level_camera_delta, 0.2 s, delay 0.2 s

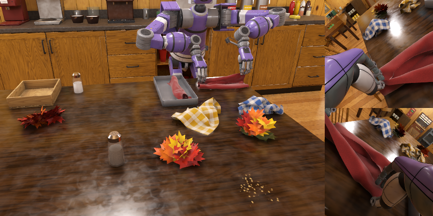R 225 491 1382, 1 100 -6, 23 -6 -97, 30, tips 15 24 125, 21 70 125, 4 70 125, -12 70 122. L 447 443 1362, 0 100 -1, -13 1 99, 0, tips 16 -42 123, 21 -56 125, 4 -54 124, -13 -50 122. Base. Camera 1258, 0 44 90, 100 0 0

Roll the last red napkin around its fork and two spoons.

R500503500500500500487t501510498i500495499m500498499r500494500 L500500500t501487494i499511496m500504498r500500500 B500500500
